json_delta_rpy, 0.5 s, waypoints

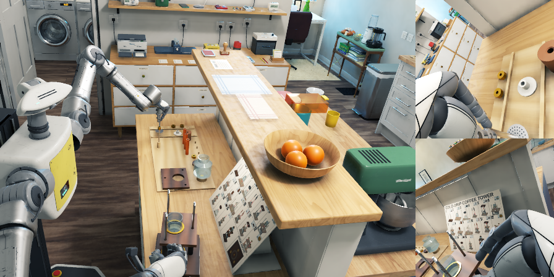R 524 -359 1091, -29 82 -50, 94 33 0, 19, tips 16 33 134, 25 69 135, 6 68 135, -11 69 131. L 374 769 909, -22 14 -97, -56 -83 0, 0, tips 17 -41 134, 17 -61 136, 7 -49 68, -11 -47 60. Base. Camera 591 -1080 1888, 3 86 -50, 100 1 8

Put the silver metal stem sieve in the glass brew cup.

{"right": {"position": {"x": -0.2, "y": -0.1, "z": 0.1}, "rotation": {"roll": 0.1, "pitch": 0.0, "yaw": 0.0}, "grip": 0.19, "thumb": {"thumb_x": 0.4, "thumb_y": -0.3, "thumb_z": 0.1}, "index": {"index_x": -0.2, "index_y": -0.1, "index_z": 0.3}, "middle": {"middle_x": 0.0, "middle_y": 0.2, "middle_z": 0.1}, "ring": {"ring_x": 0.0, "ring_y": 0.1, "ring_z": 0.0}}, "left": {"position": {"x": 28.5, "y": -44.6, "z": 37.5}, "rotation": {"roll": 0.0, "pitch": -0.1, "yaw": -0.5}, "thumb": {"thumb_x": 0.8, "thumb_y": -8.8, "thumb_z": -2.9}, "index": {"index_x": 1.1, "index_y": 9.0, "index_z": -3.0}, "middle": {"middle_x": 0.0, "middle_y": 0.0, "middle_z": -0.1}, "ring": {"ring_x": 0.0, "ring_y": 0.0, "ring_z": -0.1}}, "base": {"forward": -0.2, "left": -0.4, "turn_left": 0.0}}
